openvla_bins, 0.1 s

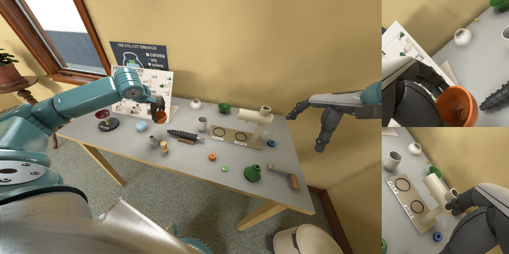R 309 8 348, 0 72 70, -3 -70 72, 96, tips 15 -12 123, 21 106 124, 4 106 125. L -145 -57 580, 0 71 70, -19 69 -70, 61, tips 15 -8 125, 21 -84 125, 4 -83 125. Base. Camera 544, 0 -72 -70

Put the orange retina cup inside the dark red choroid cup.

128 128 128 128 128 128 255 128 128 128 128 128 128 128 128 128 106 123 132 128 119 119 123 128 128 128 128 128 128 128 128 128 128 128 128
